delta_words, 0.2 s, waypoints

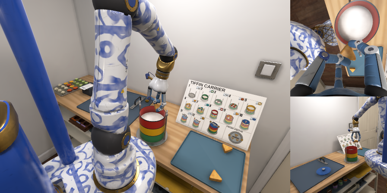R 40 389 597, -22 97 -3, 97 22 13, 46, tips 0 22 114, 31 18 148, -30 18 148. Base. Camera 648, 0 50 87, 100 0 0

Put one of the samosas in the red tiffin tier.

R left 35 down 16 away 40 cw 7 close 15i489499498m511499498 B500500500
